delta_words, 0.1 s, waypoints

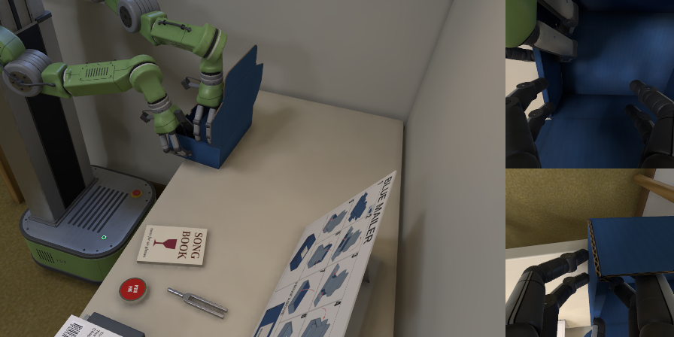R -147 772 922, 38 92 -7, 35 -7 93, 7, tips 18 -8 142, 18 16 142, -18 15 143, -18 -8 144. L -66 712 962, 4 100 -2, 39 1 92, 103, tips 18 58 146, 18 -61 146, -18 -57 147, -18 58 146. Base. Camera 802, 4 67 74, 100 -6 0

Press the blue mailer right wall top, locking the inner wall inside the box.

R right 1 down 1 near 1 tipaway 1 close 7t500502499i500497499m500498499r500503499 L down 5 tipaway 5 cw 1 tipright 2 close 22t500501500i500522504m500507501r500500501 B500500500
